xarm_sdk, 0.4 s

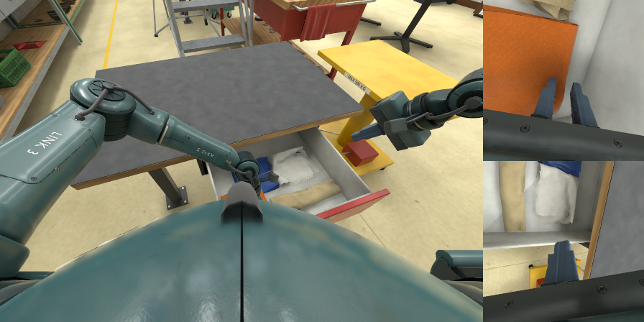R 429 -304 881, 39 29 -87, 65 58 49, 0. L 271 -38 662, -40 -14 -91, -86 -30 42, 22. Base. Head 0 54. Camera 102 0 1224, 58 0 -81, 0 -100 0
right.set_servo_cartesian([428.6, -303.6, 880.8, 150.7, 2.2, 130.5])
right.set_gripper_position(0)
left.set_servo_cartesian([271.3, -37.9, 662.0, 155.1, -0.1, -70.9])
left.set_gripper_position(167)
base.move(0.0, 0.0, 0.0)
head.move(0.1, 54.4)

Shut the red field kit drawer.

right.set_servo_cartesian([428.5, -303.7, 881.0, 150.6, 2.2, 130.5])
left.set_servo_cartesian([274.7, -35.7, 701.7, 156.0, -0.9, -70.4])
base.move(-0.1, -0.1, 0.0)
